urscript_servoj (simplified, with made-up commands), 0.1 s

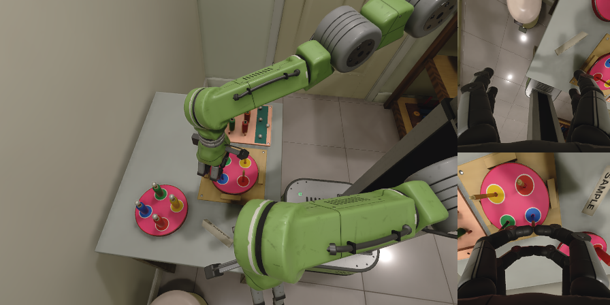R joints -31 24 42 20 33 -104 -12, 544 82 79, 0 0 -100, 25 97 0, 0, tips 18 -8 130, 18 8 131, -18 4 129, -18 -6 129. L joints 21 -28 77 62 123 143 -146, 425 331 164, -1 0 -100, 37 -93 0, 126, tips 18 74 147, 18 -74 147, -18 -74 147, -18 74 147. Torso joints 799. Base. Camera 468 393 696, 6 -51 -86, -99 -11 -1
right: servoj([-0.5403, 0.4273, 0.7284, 0.3428, 0.5691, -1.8092, -0.2126])
right: rq_move(254)
right: set_thumb([0.018, -0.008, 0.130])
right: set_index([0.018, 0.008, 0.131])
right: set_middle([-0.018, 0.004, 0.129])
right: set_ring([-0.018, -0.006, 0.129])
left: servoj([0.3657, -0.4920, 1.3396, 1.0769, 2.1554, 2.4971, -2.5431])
left: rq_move(0)
left: set_thumb([0.018, 0.074, 0.147])
left: set_index([0.018, -0.074, 0.147])
left: set_middle([-0.018, -0.074, 0.147])
left: set_ring([-0.018, 0.074, 0.147])
set_torso([0.799])
set_base([0.000, 0.000, 0.0000])

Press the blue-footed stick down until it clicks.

right: servoj([-0.5383, 0.4360, 0.6913, 0.3426, 0.5525, -1.7733, -0.2312])
right: rq_move(255)
right: set_thumb([0.019, 0.011, 0.115])
right: set_index([0.018, -0.020, 0.107])
right: set_middle([-0.018, -0.020, 0.108])
right: set_ring([-0.018, 0.018, 0.109])
left: servoj([0.3646, -0.4841, 1.3370, 1.0703, 2.1550, 2.4970, -2.5421])
